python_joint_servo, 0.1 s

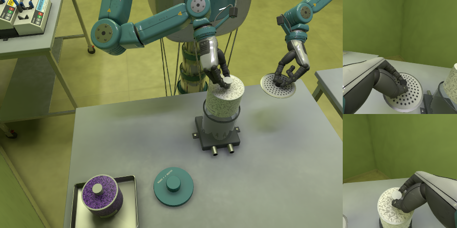R joints 47 32 -65 128 7 -97 121, 461 -85 279, 38 46 -80, 77 -64 0, 7, tips 15 31 124, 15 61 125, 6 45 62. L joints 50 54 -80 121 5 -46 126, 462 119 214, 23 -67 -71, -95 -32 0, 5, tips 16 -32 124, 16 -59 126, 7 -45 63. Torso joints 432. Base. Camera 915 -379 810, -58 16 -80, 29 96 -3
right.servo_j([0.816, 0.559, -1.129, 2.232, 0.121, -1.689, 2.115])
right.gripper.move(0.007)
right.move_thumb(0.015, 0.031, 0.124)
right.move_index(0.015, 0.061, 0.125)
right.move_middle(0.006, 0.045, 0.062)
left.servo_j([0.875, 0.946, -1.403, 2.107, 0.088, -0.810, 2.205])
left.gripper.move(0.005)
left.move_thumb(0.016, -0.032, 0.124)
left.move_index(0.016, -0.059, 0.126)
left.move_middle(0.007, -0.045, 0.063)
torso.move(0.432)
base.move(0.000, 0.000, 0.000)

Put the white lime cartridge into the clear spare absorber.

right.servo_j([0.802, 0.558, -1.138, 2.214, 0.102, -1.668, 2.118])
right.gripper.move(0.000)
right.move_thumb(0.021, 0.064, 0.109)
right.move_index(0.022, 0.027, 0.108)
right.move_middle(0.006, 0.045, 0.063)
left.servo_j([0.874, 0.947, -1.403, 2.109, 0.087, -0.810, 2.205])
left.gripper.move(0.000)
left.move_thumb(0.020, -0.066, 0.109)
left.move_index(0.023, -0.025, 0.107)
left.move_middle(0.006, -0.045, 0.063)
